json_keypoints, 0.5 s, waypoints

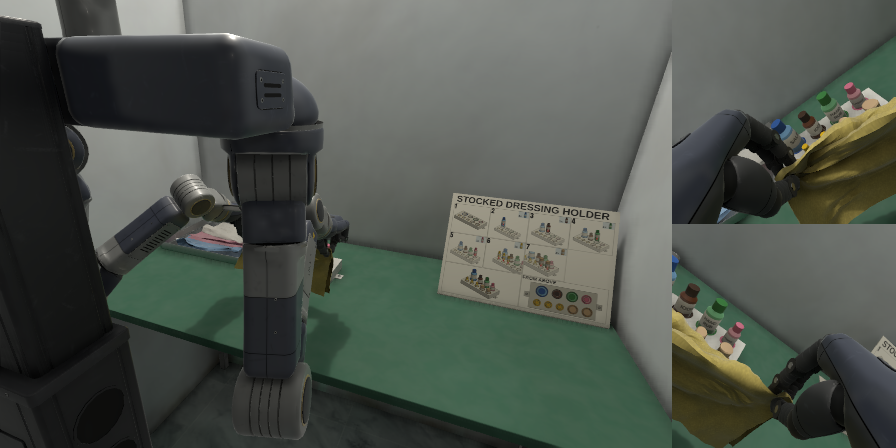R 399 -174 176, 33 0 -94, 94 0 33, 0, tips 15 42 123, 24 53 126, 6 57 123, -10 43 56, -22 41 51. L 400 37 176, 33 -1 -94, -94 1 -33, 0, tips 17 -39 123, 24 -55 125, 6 -53 124, -10 -43 56, -22 -42 51. Base. Camera -318 -430 541, 89 29 -36, 32 -95 3
{"right": {"points": [359.2, -173.1, 289.5, 389.9, -173.7, 173.0, 408.7, -173.8, 179.7], "thumb": [15.1, 41.7, 122.7], "index": [24.4, 52.7, 125.9], "middle": [6.3, 57.4, 123.4], "ring": [-10.5, 43.1, 55.9], "little": [-21.8, 41.4, 50.6]}, "left": {"points": [361.0, 37.3, 288.9, 391.0, 36.7, 172.3, 409.9, 36.5, 178.9], "thumb": [16.7, -39.1, 123.2], "index": [23.6, -54.6, 124.6], "middle": [6.4, -52.9, 124.2], "ring": [-10.1, -43.0, 56.1], "little": [-22.0, -42.0, 51.2]}, "base": [0.0, 0.0, 0.000]}

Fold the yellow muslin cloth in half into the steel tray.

{"right": {"points": [375.6, -89.0, 294.4, 410.6, -89.3, 179.1, 429.3, -89.4, 186.6], "thumb": [16.1, 49.6, 119.8], "index": [22.2, 45.0, 122.9], "middle": [6.2, 55.2, 122.4], "ring": [-10.7, 43.4, 55.6], "little": [-21.2, 41.1, 51.1]}, "left": {"points": [378.2, 121.4, 294.4, 412.8, 121.4, 179.1, 431.4, 121.4, 186.4], "thumb": [16.6, -47.4, 120.4], "index": [22.5, -49.7, 122.7], "middle": [5.7, -49.8, 121.9], "ring": [-9.8, -42.8, 56.3], "little": [-21.7, -41.9, 51.2]}, "base": [0.0, 0.1, 0.000]}
